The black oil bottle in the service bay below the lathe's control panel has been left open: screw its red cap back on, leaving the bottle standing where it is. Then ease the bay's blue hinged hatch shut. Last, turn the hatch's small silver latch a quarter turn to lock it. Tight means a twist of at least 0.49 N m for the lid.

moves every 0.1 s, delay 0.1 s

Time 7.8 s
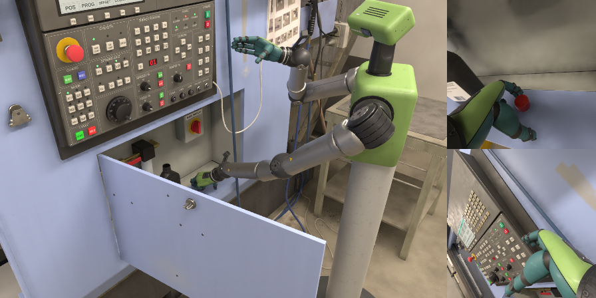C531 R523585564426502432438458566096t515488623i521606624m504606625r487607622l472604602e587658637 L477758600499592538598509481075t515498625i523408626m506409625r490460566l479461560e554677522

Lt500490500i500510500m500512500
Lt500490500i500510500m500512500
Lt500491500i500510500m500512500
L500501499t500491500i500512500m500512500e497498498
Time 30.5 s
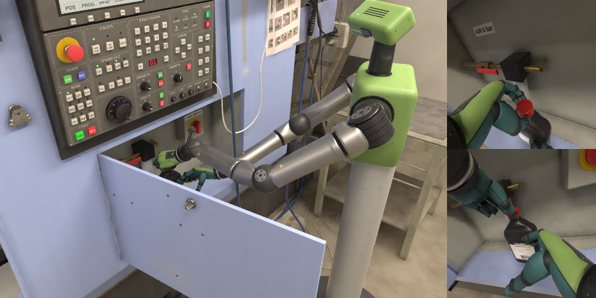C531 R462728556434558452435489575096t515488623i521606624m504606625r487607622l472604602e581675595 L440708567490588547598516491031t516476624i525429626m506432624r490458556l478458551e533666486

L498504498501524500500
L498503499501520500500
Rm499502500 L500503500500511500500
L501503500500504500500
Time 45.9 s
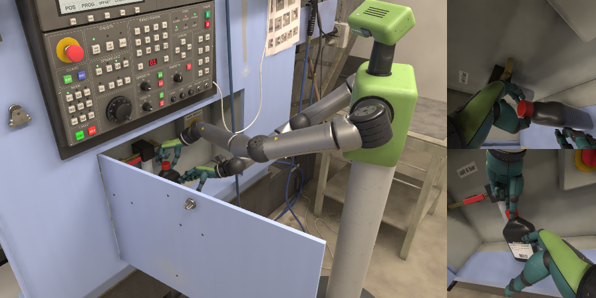C531 R462728559434558452435489575096t515488623i521606624m504606625r487607622l472604602e582676598 L440707571473592474592518466036t515475625i524424625m507425625r490460566l479461559e533655512

L500505499t504468486i498519496m499519493l501500497
R499500501 L500507499t504468487r500500497
R499501501 L500508499500501499500t504466486i498520495m499521493r500500497l501500497
L501509499500502499500r500500497
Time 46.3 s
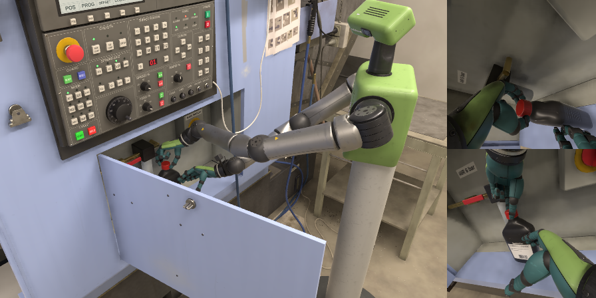C531 R462728559434558452435489575096t515488623i521606624m504606625r487607622l472604602e582676598 L440708571473593474592517465031t514473623i523426625m506426625r490460562l479461556e533655513

L501509498500505499500r500500497l500499498
R499500501 L501509498500508499500r500500497l500500498
R498500501 L501509498500513499500e496506479
L502509497500517500500r500499498l500499498
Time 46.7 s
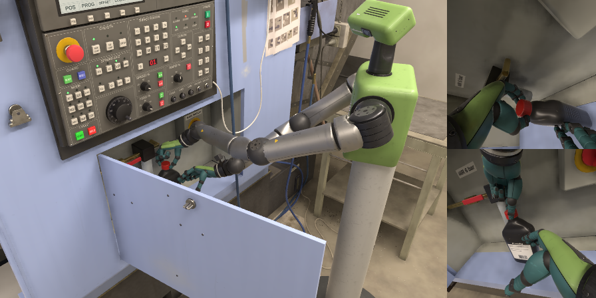C531 R462728560434558452435489575096t515488623i521605624m504606625r487607622l472604602e582676598 L440708571470593477587517455031t516473623i523426625m505427625r491460558l479461553e532656507

R499501500 L502509497500520500500
R499501502 L502509497500521499500
L502509497500520499500t501468487r499499499l500499499
R498501502i500502499m499502500 L502509497500518499500
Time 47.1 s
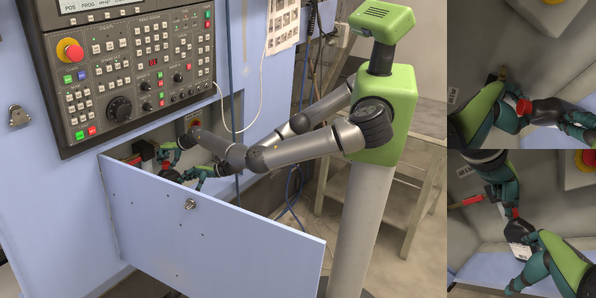C531 R462728559434558452435489575096t515488623i521604625m505604625r487607622l472604602e582676597 L440708570465593486571517432031t519471623i523424625m505426625r490459557l479459552e530657497

Ri500503499m499504500 L502509498500516499500t497470488i499523494m501522492r499499499l500499499
R497501503 L501509497500513500500
Ri500504499m499508499 L502509497499508500500
L502509497t495470488i498524494r500498499
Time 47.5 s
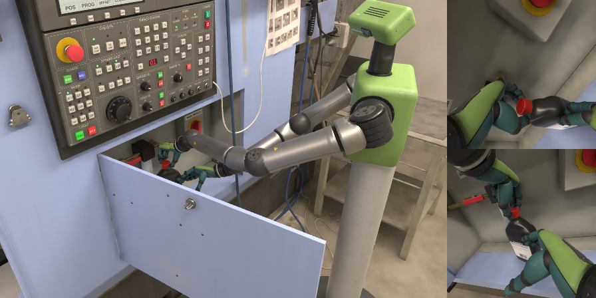C531 R462728559434557452435488575096t515488623i521604625m504601627r487607622l472604602e582676597 L440708570463593493559518421031t519471623i523424625m505426626r490458556l478458551e529657494

Rm500510498
Ri500505498m500511497
Rm500512497 L502509497499502499500
R497501506m500513496 L502509497499505499500t494471489m500523491
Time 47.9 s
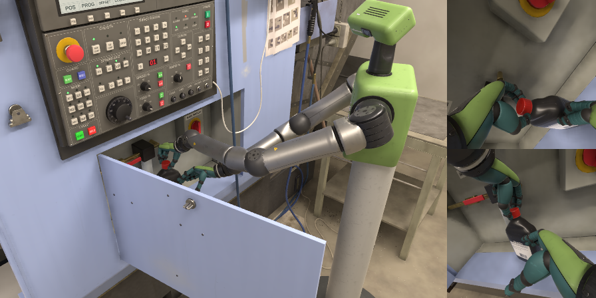C531 R462728559434557452435489575096t515488623i521605625m504602627r487607622l472604602e582676597 L439708571463593493558517421031t519471623i523424626m505426626r490457556l478458551e529657494

L503509497499509499500
R496501507i500505498m500514496 L503509496499511499500
R496501508m500515496 L503509496499511499500t494472489
R495501508m500516496 L503509497499510499500
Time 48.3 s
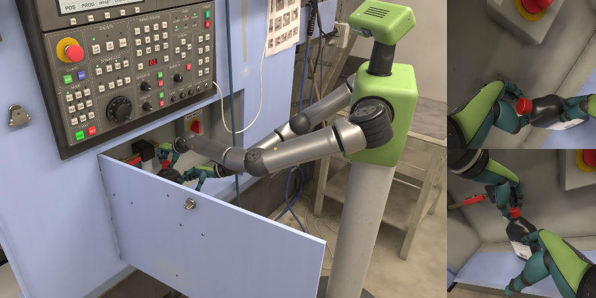C531 R462728559434557452435489575096t515488623i521605625m504602626r487607622l472604602e582676597 L439708570463593498548517414030t518470623i522423626m504426626r490457556l478458551e529656493

Ri501506498m500517496 L503509497499509499500t492473489i499526493
R495501508m500517495 L503509497499507499500
Rm500518495 L504508497499505499500
Rm500518495 Lt491474490
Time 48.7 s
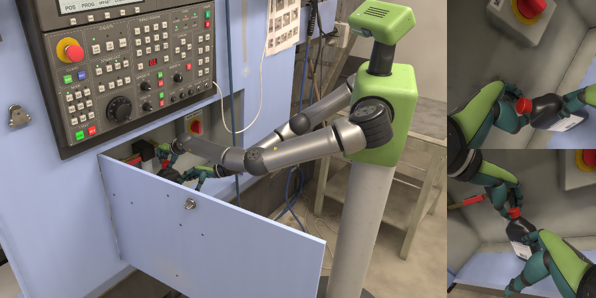C531 R461728559434557452436489576096t515488623i521605624m504602626r487607622l472604602e582675596 L439708570462593501542518411030t518469623i522422626m504426626r490457556l478458551e529656494

Rm500519495
Ri501506498m500519494
Rm500519494 Lt491475489m502524490
Rm500520494 L505508498499503499500
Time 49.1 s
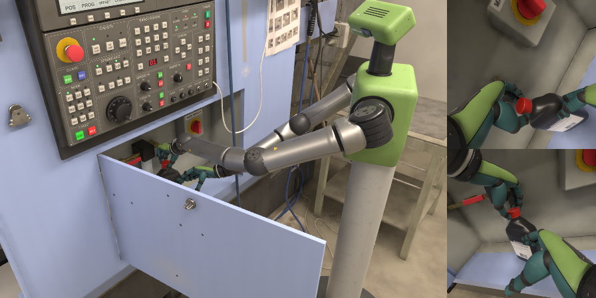C531 R461728559434557452436489576096t515488623i521606624m504604626r487607622l472604602e582676596 L439708570462593501542518411030t517469623i522422626m504426626r490457556l478458551e529656493

Rm500520494 L505509497499506499500
Rm500520493 L504509497498509499500
L505508497498510499500t503470487i500524494m501521492
L505508497499509500500
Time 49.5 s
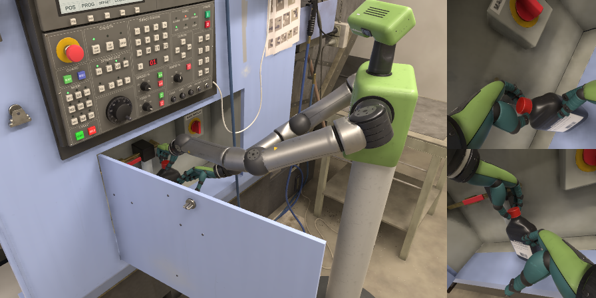C531 R461728559434557452436489576096t515488623i521607624m504605626r487607622l472604602e582676596 L439708570462593504535518408030t517468622i522421626m504426626r490457556l478458551e529655494

L505508497499506499500
Ri500504498
Lt497473488i499528494
hold
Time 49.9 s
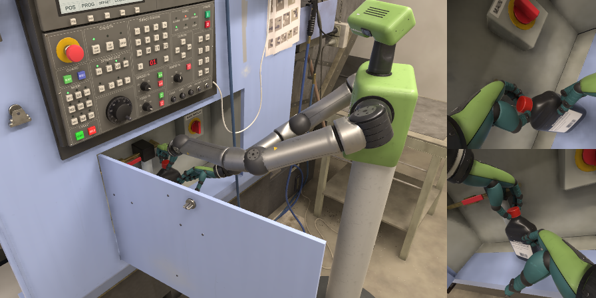C531 R461728559433557452436489576096t515488623i521606624m503608625r487607622l472604602e581676596 L439708570462593505532518407029t522467622i522419626m503426626r490457556l478458551e529655494

hold
Ri500504498 Lt495474488
R497500507m502516495
R502501505 L506507500499499499500
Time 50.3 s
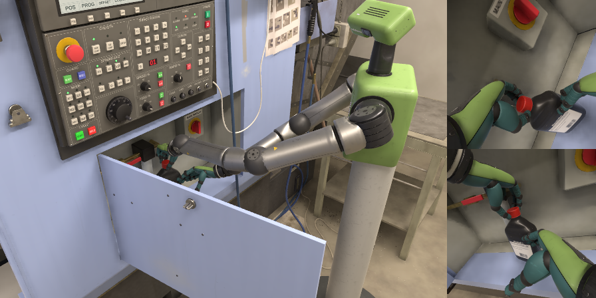C531 R461728559433557452436489576096t515488623i521606624m503608625r487607622l472604602e582676596 L439708570463593505532518407029t522466622i521419626m503426626r490457556l478458551e529655494

R509501501i500501500m502515495e504502515 L506505501499494499500
R516502498i501500500e507504519 L506503501499491500500
R521502494i500499500m500508497 L505502502499489500500t495472488i500526494m502519493e499499494
R532503490i500499500m500501500 L505502502499488500500t498469487i500523495
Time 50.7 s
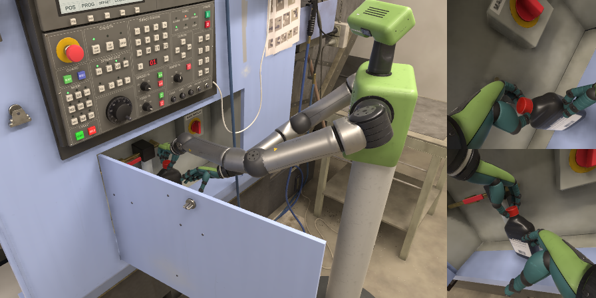C531 R468729558434558452436489576096t515488623i521606624m505622621r487607622l472604602e585678603 L440708570462593499544517412030t517471623i523424625m504428625r490457556l478458551e528655492

R542502488501499500500m499488504 L504502502500488500500t500467485i499520495m501517494
R550501489503498500500m499486504e527516528 L504502499500487500500
R553499491505498499500m499489503e526512528 L503502497499485499500t504466485
R555499495508497499500m500495501e526510528 L503502495499484499500
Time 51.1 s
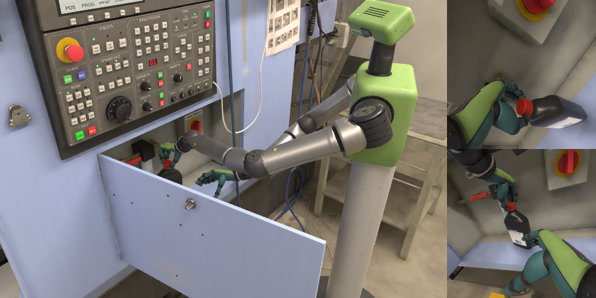C531 R488729554435560454434486574096t515488623i521605624m504608625r487607622l472604602e596685614 L441708570463593492561517423030t514472623i524425625m505428625r490457556l478458551e529657491

R556498497511496499500e526508527 L504502496499484500500
R555498499512496499500e524505525 L503502496499486500500t506465484i498518496
R554498500512496499500e522503523 L502501498499489500500
R553496506513496498500e522501525 L500501498499493500500
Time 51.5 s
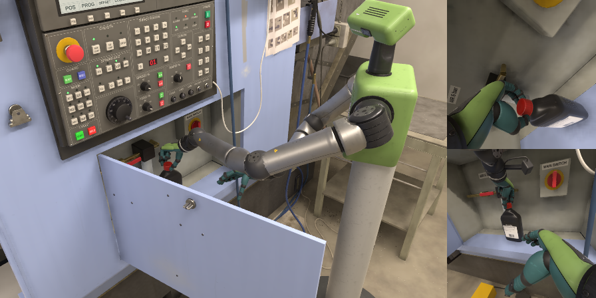C531 R512728554438568462431475567096t515488623i521605624m504607625r487607622l472604602e606687625 L442708567465593485575517437030t515472623i524425625m505428625r490457556l478458551e530658493

R551494513513496498500e523497528 L499501499
R545492524514495499500e523492533 L498501500500498499500
R540491532514495499500e523486537 Lt506465484
R536490537514496498500e523482538 L500501500
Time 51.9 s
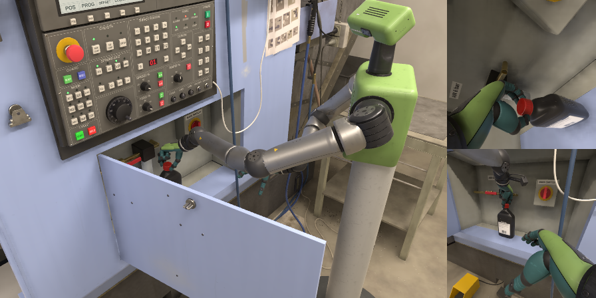C531 R532725563441576472426464557096t515488623i521605624m504607625r487607622l472604602e616684638 L441708567467593483578517439030t516472623i524425625m506428625r490457556l478458551e530658495

R536489539514496498500e525479538
R535489539514495498500e526477536
R536489540514495498500e529474535
R535490539514496499500e530473531
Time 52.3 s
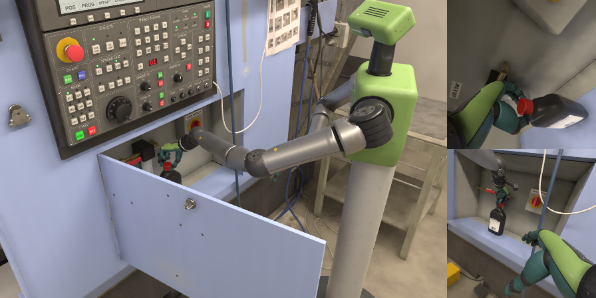C531 R548720581445582485422455543096t515488623i521605624m504607625r487607622l472604602e628674654 L441708567467593483578517439030t517471623i524425625m506428625r490457556l478458551e530658495

R535490538514496499500e532472529 Lt506465484i497520496m500516495
R536490538514496498500e535469527
R536490538513496498500e537467525
R533490537512496499500e537466521
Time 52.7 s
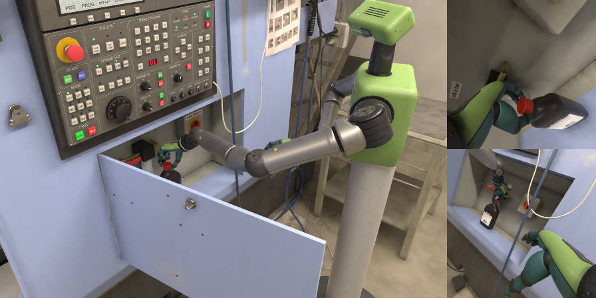C531 R561717596447585498419450530096t515488623i521605624m504607625r487607622l472604602e638665663 L441708567467593483578517439030t519471623i523424626m506428625r490457556l478458551e530658495

R531491535512496499500
R524493526510497499500
R518495519507498499500
R509498510
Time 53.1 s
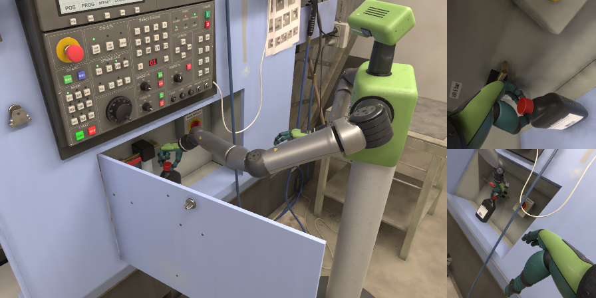C531 R574713610448585510417447517096t515488623i521605624m504607625r487607622l472604602e656649671 L441708567467593483578517439030t519471623i523424626m505428625r490457556l478458551e530658495

R503500504501500499500
hold
hold
hold
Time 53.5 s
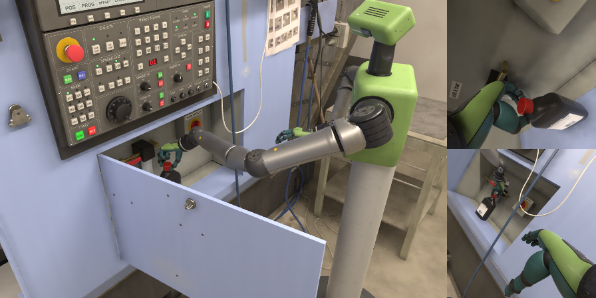C531 R575713611448585510417447516096t515488623i521605624m504607625r487607622l472604602e657648671 L441708567467593483578517439030t519471623i523424626m505428625r490457556l478458551e530658495

hold
Lt505466484i498522495
hold
hold
L500501502t504473489i498517497m500513496
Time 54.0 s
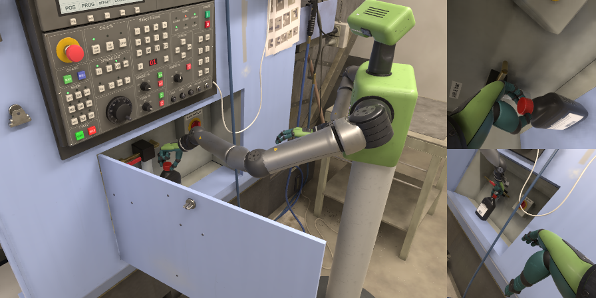C531 R575713611448585510417447516096t515488623i521605624m504607625r487607622l472604602e657648671 L441708567467593483578517439030t520471623i523423626m505428625r490457556l478458551e530658495

Lt501491497i499506499m500504499
L500500503t500501500i500499500m500499500
L500500504500500501500t500501500i500499500m500499500
L499500504t500501500i500498500m500499500
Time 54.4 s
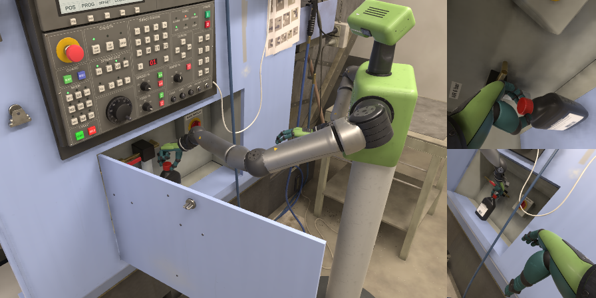C531 R575713611448585510417447516096t515488623i521605624m504607625r487607622l472604602e657649671 L441708568466593483578517439034t519473623i523421626m505425626r490457556l478458551e530658496

L500499503499502501500t500502500i500498500m500498500
L501496502492513507500t499507500i500495499m500495499r500501501l500501501
L503494502485524514500t498513501i500495500m501493499r500501502
L504497500483529518500t497510501i500497500m501494499r500502506l501502505
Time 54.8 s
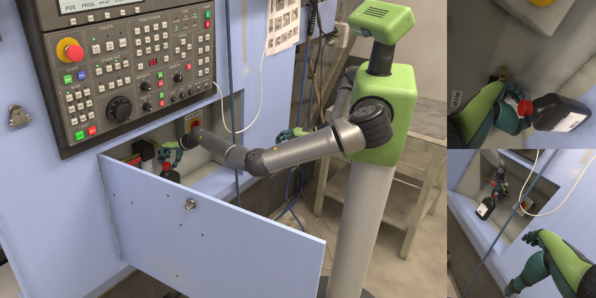C531 R575713611448585510417447516096t515488623i521605624m504607625r487607622l472604602e657649671 L441706569453586480563516424046t518479624i523417625m505420625r490458557l478459552e529657493

L504501498486527518500t497506501i500501500m501499500r500501504l501501504
L502502498491517512500i500504500m500503500r500501507l501502504
L501501499497506504500i501505500r500501505l501501503
R500500500 Lm500502500r500501503
